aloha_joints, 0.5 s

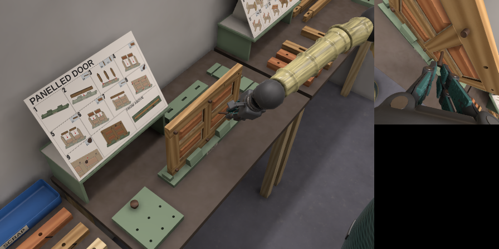R joints 115 48 75 128 -108 -87 47, 679 -170 215, 52 -17 -84, 41 -81 42, 12. Torso joints 561. Camera 285 661 1187, 38 -54 -75, -81 -58 0
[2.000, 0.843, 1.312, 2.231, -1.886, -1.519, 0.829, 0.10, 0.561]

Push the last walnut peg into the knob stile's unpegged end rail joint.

[2.006, 1.168, 1.371, 2.247, -1.872, -1.391, 1.091, 0.00, 0.561]
